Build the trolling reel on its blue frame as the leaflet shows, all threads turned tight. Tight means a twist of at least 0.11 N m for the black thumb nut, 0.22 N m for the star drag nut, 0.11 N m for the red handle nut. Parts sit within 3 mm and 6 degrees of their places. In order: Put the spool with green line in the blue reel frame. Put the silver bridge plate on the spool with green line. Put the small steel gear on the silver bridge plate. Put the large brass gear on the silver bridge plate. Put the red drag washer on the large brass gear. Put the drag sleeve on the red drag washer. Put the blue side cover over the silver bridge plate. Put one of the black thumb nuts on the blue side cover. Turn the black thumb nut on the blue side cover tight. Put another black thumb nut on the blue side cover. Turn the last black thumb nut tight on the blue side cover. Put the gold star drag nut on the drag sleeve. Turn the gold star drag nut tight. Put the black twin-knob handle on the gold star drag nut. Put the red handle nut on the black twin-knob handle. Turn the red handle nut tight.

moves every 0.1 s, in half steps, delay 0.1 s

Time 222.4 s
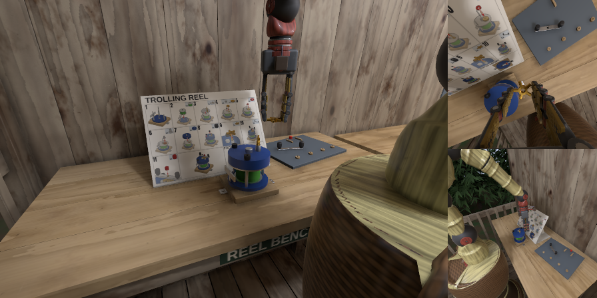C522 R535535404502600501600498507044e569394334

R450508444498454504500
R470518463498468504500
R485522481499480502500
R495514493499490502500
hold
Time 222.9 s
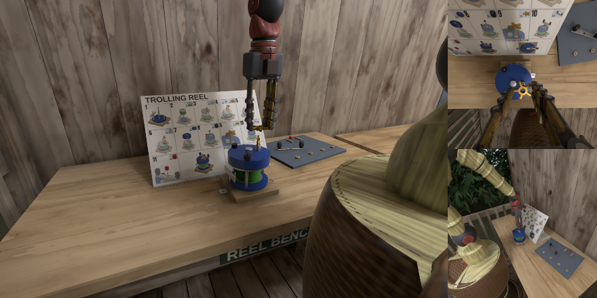C522 R525539393500600500592499540044e567395333

hold
hold
hold
Re488496514
R505498503
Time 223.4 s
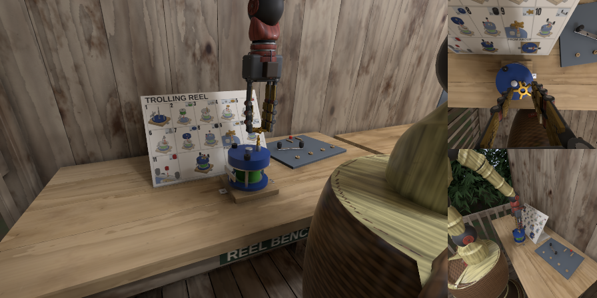C522 R525539393500600500592500540044e566395333

hold
hold
hold
hold
R503514499
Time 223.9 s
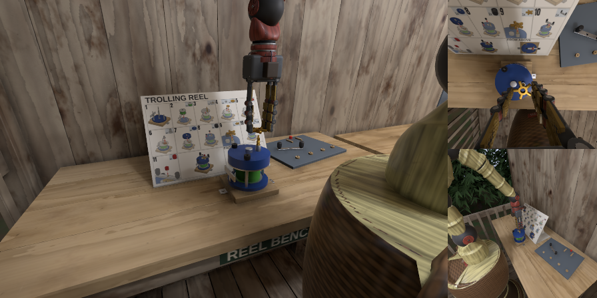C522 R525539393500600500592500540044e566394333

R503532499
R503532499
R503522499500500500500
R503516499
R504514497
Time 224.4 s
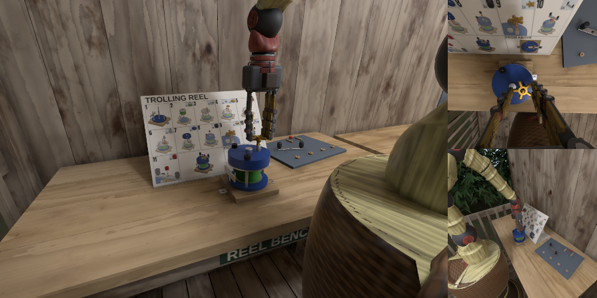C522 R525546393500600500592500540044e563397338

R503510499
hold
hold
R502502501500544500500
R502502501500586500500
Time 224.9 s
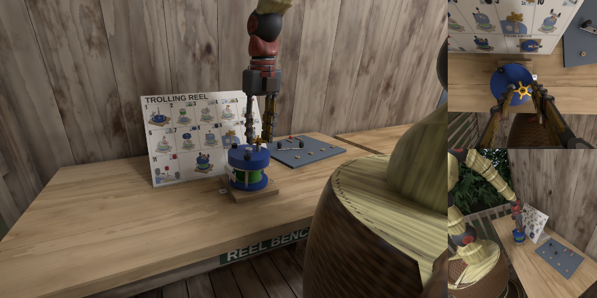C522 R525547393500600500593500536044e562397339

R502502501500602500500
R502502501500604500500
R502502501500606500500
R504502502500606500500
R504502502500604500500
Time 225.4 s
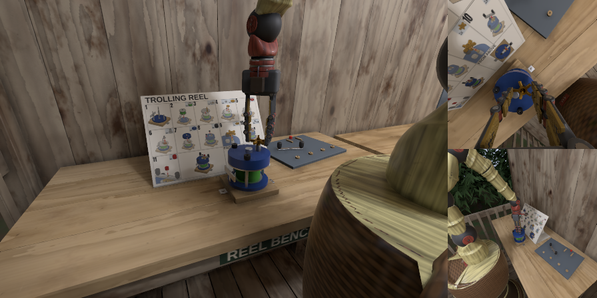C522 R525548393500600500583500444044e562397339

R504502502500604500500
R504502502500604500500
R506502501500606500500
R506502501499606502500
R506502501499604502500
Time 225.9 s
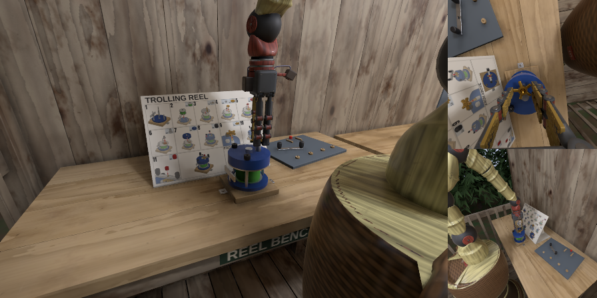C522 R525548394500600500500500400044e562398339

R505500498500604500500
R505500498500604500500
R505500498499606502500
R505500498499606502500
R506500497499604502500
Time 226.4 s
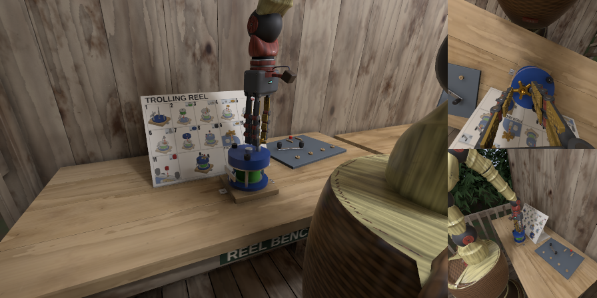C522 R526548394500600500417501444044e563397339

R506500497499604502500
R505500496499604502500
R505500496499606502500
R505500496499606502500
R503500495499604502500
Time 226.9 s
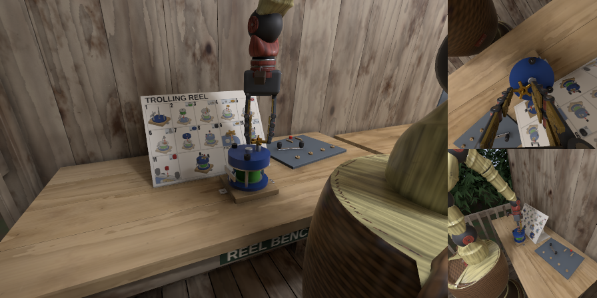C522 R526548394501600500407501538044e563397339

R502500496499604502500
R502500496499604502500
R502500496499606502500
R500500496499606502500
R499500497499604502500
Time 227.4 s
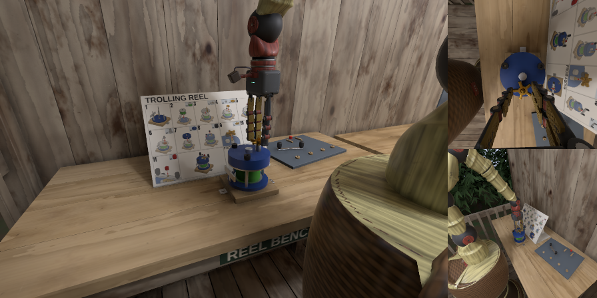C522 R526548393501600500480500598044e562397339

R499500497499604502500
R499498497499606502500
R501500498499598502514
R501500498499562502500
R501498498500524500500
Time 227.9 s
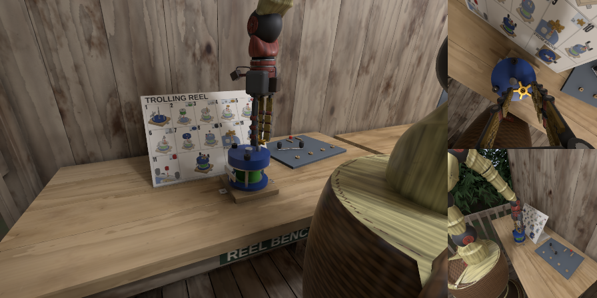C522 R526548393501600500565500576044e562397339

hold
hold
R503498499
hold
hold
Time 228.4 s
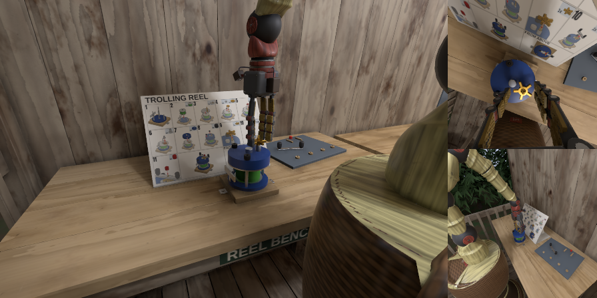C522 R525548393501600500569500573058e562398339

hold
R503496499501458503500
R503496499501416503500
R504498500500400500500
R504498500501398498500
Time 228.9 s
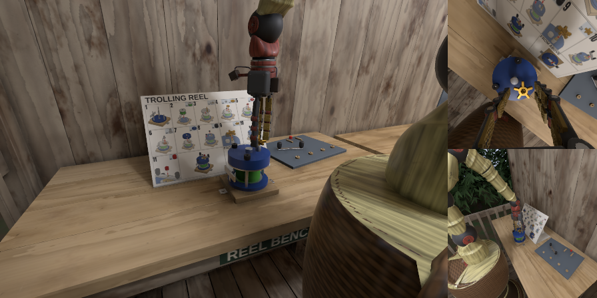C522 R526548393500600500526500597058e563397339

R504498500500398500500
R504496500500398500500
R504498500500398500500
R503498499500398500500
R503498499500398500500
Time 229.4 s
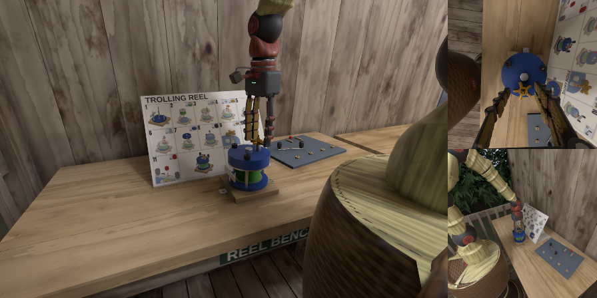C522 R526548393501600500435501576058e562398339

R504496502500398500500
R504496502500398500500
R502498501499400502500
R503498499499400502500
R504498502502398501500
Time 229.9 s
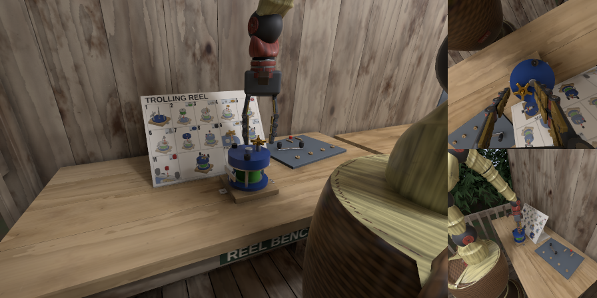C522 R526548394500600499401500490058e563398339

R502496501502398501500
R503496499500398500500
R502498501500398500500
R502498501502398501500
R500498500502398501500
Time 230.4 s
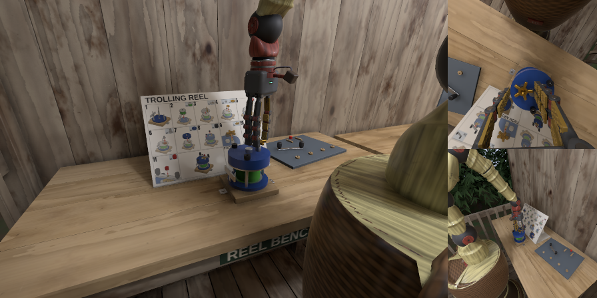C522 R526548394500600500453500412058e563398339

R501496498500398500500
R501496498500400500500
R502498501502400501500
R503498499502398501500
R501498498500398500475
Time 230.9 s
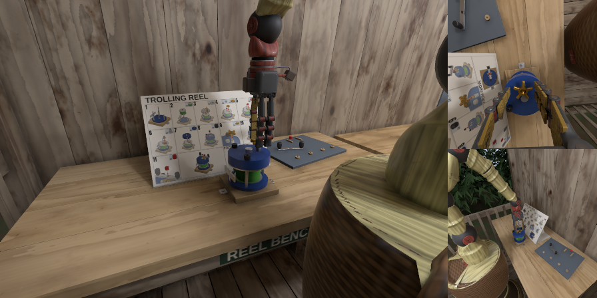C522 R525548394500600500545500411058e562398339

R501496498500398500500
R503496499502406501500
R503498499502442501500
R504498497500480500500
hold
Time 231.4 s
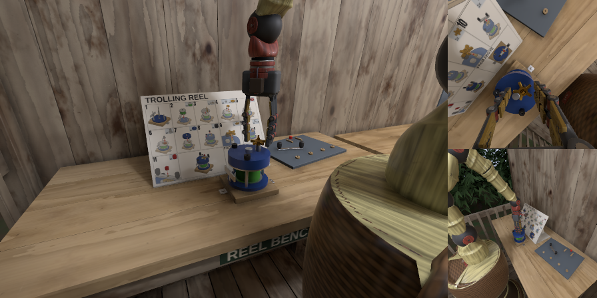C522 R525548394500600500590500457047e562398339

hold
hold
hold
R503498499500542500500
R504498502500586500500
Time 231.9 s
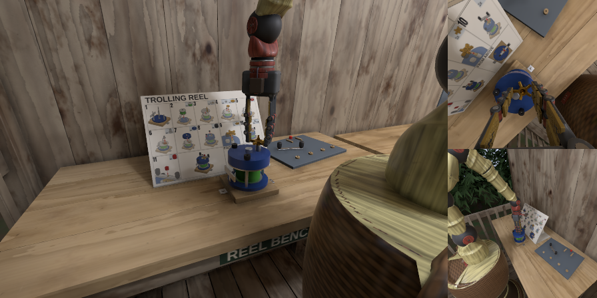C522 R525548394500600500584500446044e562398339

R504498500500602500500
R504498500500602500500
R504498500499602502500
R504498500500602500500
R504498500500600500500
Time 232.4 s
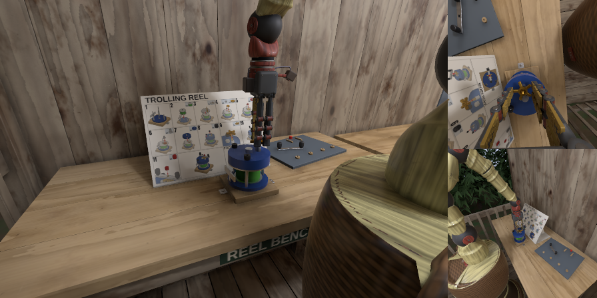C522 R525548394501600500503500400044e562398339

R505498498499600502500
R505498498499602502500
R505498498499602502500
R505498498497602501500
R504498497497602501500
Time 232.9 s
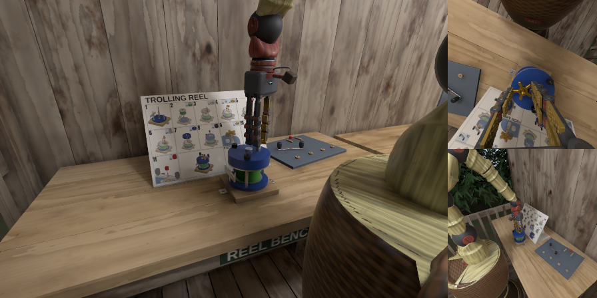C522 R526548394500600500420501440044e563398339

R504498497499602502500
R504498497499602502500
R504498497499602502500
R504498497499602502500
R504498497499600502500
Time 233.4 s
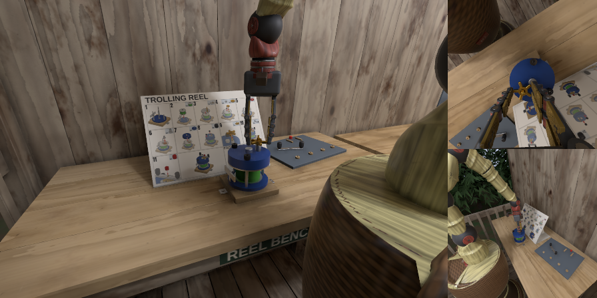C522 R526548394501600500405501533044e563398339

R502498496499600502500
R502498496499602502500
R502498496499602502500
R502498496499602502500
R501498498499602502500
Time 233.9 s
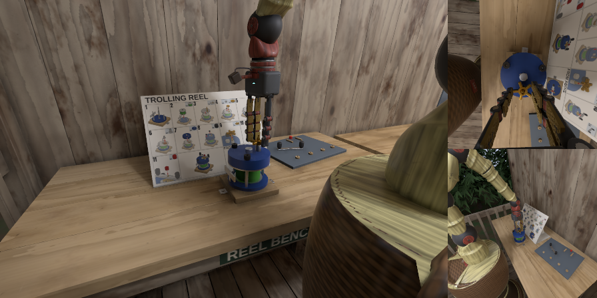C522 R526548393501600500472500596044e562398339

R501498498499602502500
R501498498499602502500
R501498498499602502500
R501498498500594500514
R501498498500560500500
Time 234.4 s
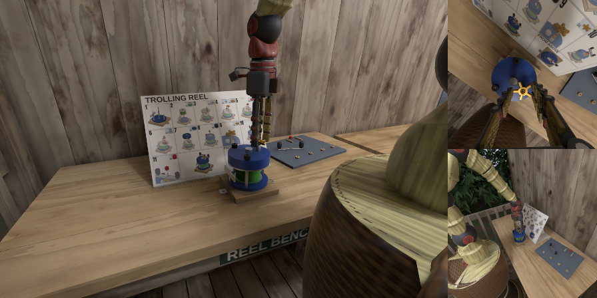C522 R525548393501600500562499579044e562398339

R501496498499524502500
hold
hold
R504498502
hold
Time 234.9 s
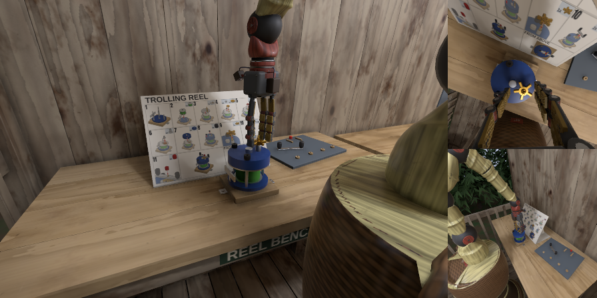C522 R525548393500600500570500572058e562398339

hold
hold
R504496497502456501500
R504496497502414501500
R504498497500398500500
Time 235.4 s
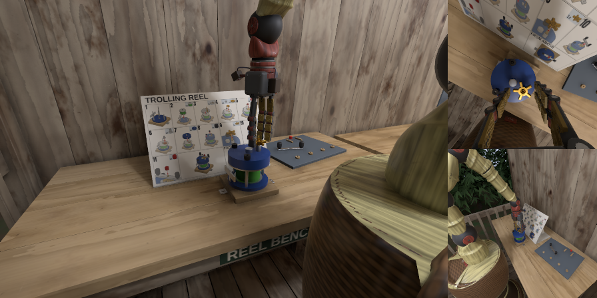C522 R525548393500600500544500590058e563398339

R504498500500398500500
R504498500500398500500
R504496500500398500500
R504496500500398500500
R504498500502398501500
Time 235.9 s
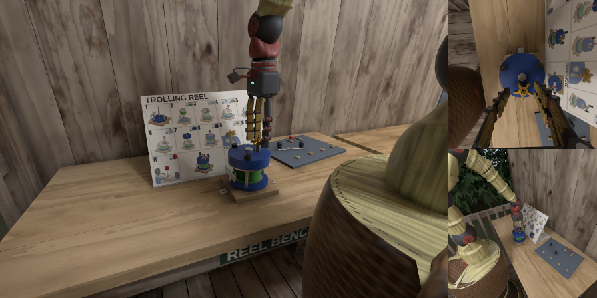C522 R526548393500600500450501587058e563398339

R503498499502398501500
R503496499500398500500
R504496502500398500500
R504498502500398500500
R502498501500398500500
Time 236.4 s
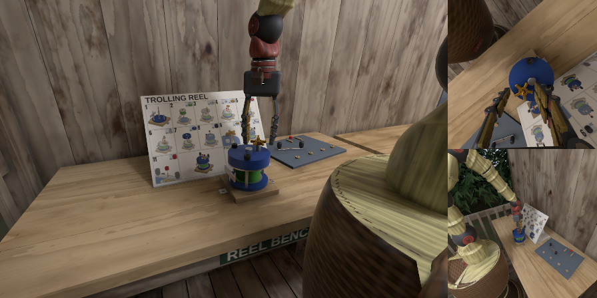C522 R526548393500600500400500508058e563398339

R502498501500398500500
R502496501500398500500
R502496501502398501500
R502498501502400501500
R503498499500400500500
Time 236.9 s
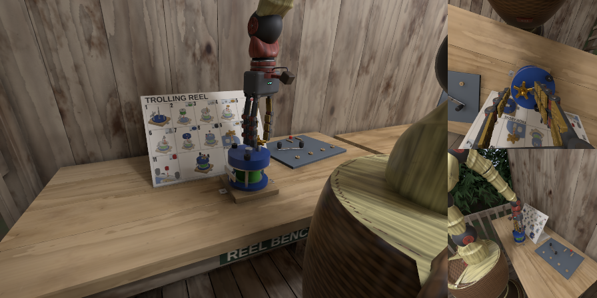C522 R526548394500600500437500423058e563398339

R502496501500398500500
R502496501500398500500
R501498498502398501500
R501498498502398501500
R501498498500398500500
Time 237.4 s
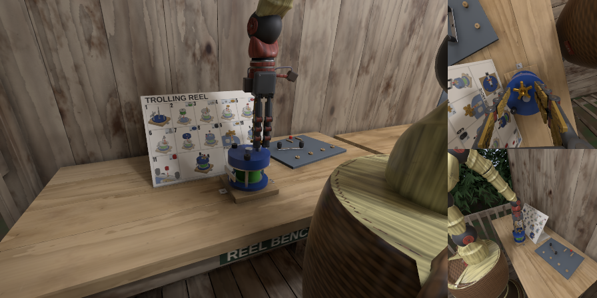C522 R525548394500600500528500404058e562398339

R501496498500398500475
R503496499500398500500
R503498499500406500500
R503498499502442501500
R503498499502480501500
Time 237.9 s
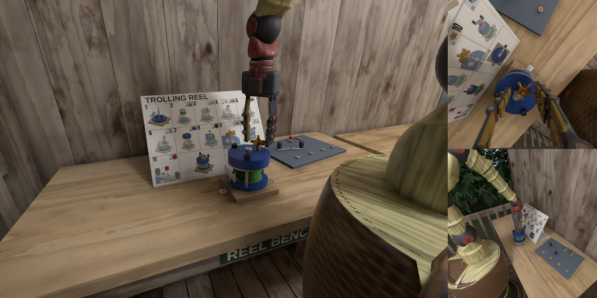C522 R525548394501600500590499456049e562398339

hold
R503496499
hold
R503496499499500502500
Re490496515
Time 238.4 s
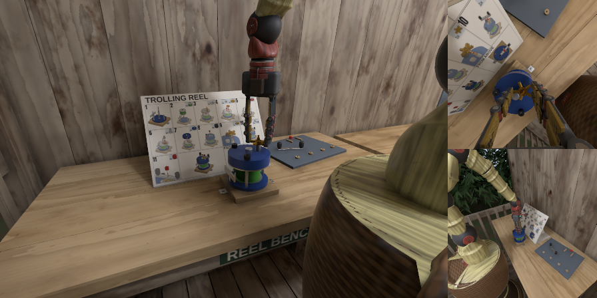C522 R525548394500600500591500457044e562398339

hold
R503496499500500500500
hold
hold
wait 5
R503494499500542500500
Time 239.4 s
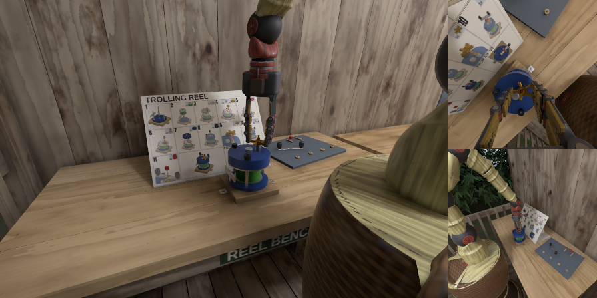C522 R525548394500600500591500457044e562398339

R503494499500586500500
R503496499500602500500
R504496500499602502500
R504496500499602502500
R504496500498602499500
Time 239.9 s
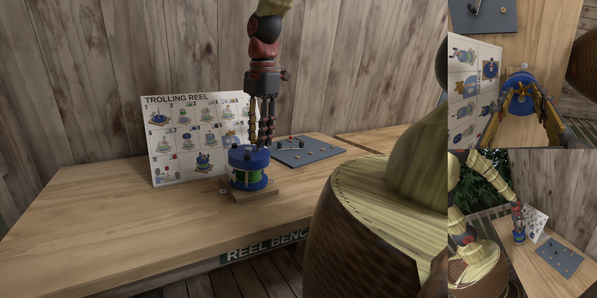C522 R525549394500600500532500405044e562398339

R504496500498602499500
R505496498500602500500
R505496498499602502500
R505496498497602501500
R504496497499602502500
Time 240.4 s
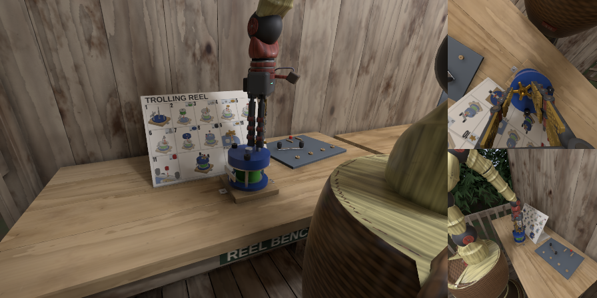C522 R526549394501600500440501420044e562398339

R504496497499602502500
R504494497499602502500
R504494497499602502500
R504494497499602502500
R504494497499602502500
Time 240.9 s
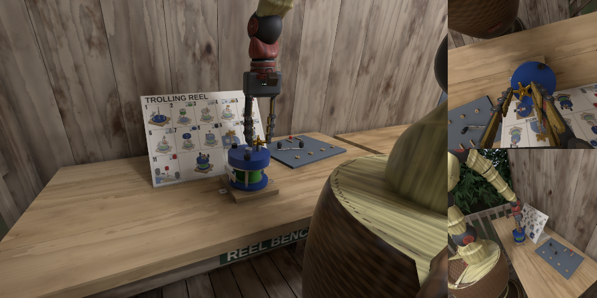C522 R526549394501600500400501503044e562398339

R504494497499602502500
R504494497499602502500
R504494497499602502500
R504494497499602502500
R502494496500602500500
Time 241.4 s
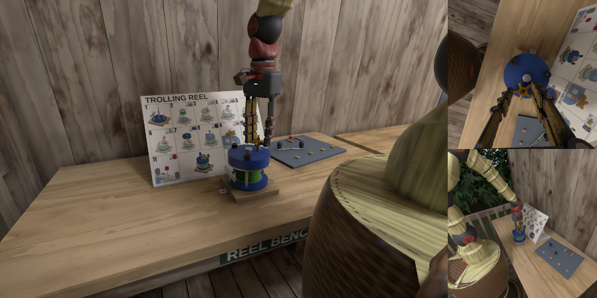C522 R526549393500600500446500584044e562398339

R502496496500602500500
R502496496500602500500
R501496498500602500500
R501496498500602500500
R503496499500594500514
